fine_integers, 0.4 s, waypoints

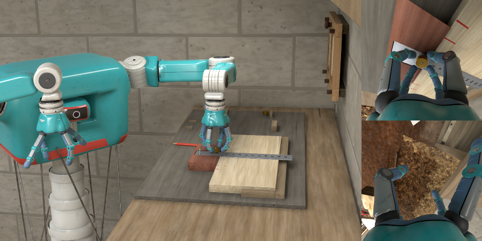R 464 -227 142, 0 1 -100, 96 29 1, 70, tips 0 -42 123, 96 0 108, 0 42 123, -96 0 109. L 491 290 57, 0 0 -100, -39 92 0, 34, tips 0 24 123, 24 0 123, 0 -23 123, -24 0 123. Base. Camera 1768 -775 645, -77 56 -29, 60 80 -3
46431,-22693,14165,-18657,-25227,-153,7044,0,-4176,12338,9594,0,10820,0,4208,12337,-9602,0,10874,49131,28961,5673,6266,-30784,46,3354,0,2361,12296,2353,0,12274,0,-2333,12280,-2381,0,12276,0,0,0

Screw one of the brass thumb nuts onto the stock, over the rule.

46417,-22695,14179,-18661,-25232,-161,7021,0,-4164,12361,9579,0,10889,0,4200,12334,-9630,0,10848,49169,28898,5728,5999,-30825,44,2412,0,1785,12298,1953,0,12274,0,-1933,12280,-1941,0,12276,-5,-2,4
